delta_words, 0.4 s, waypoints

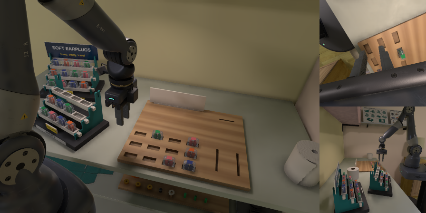R -94 438 548, -1 100 0, 35 0 94, 29. Base. Camera 1320, 3 58 82, 100 -5 0

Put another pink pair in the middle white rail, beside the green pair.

R right 144 down 41 near 69 ccw 7 tipright 1
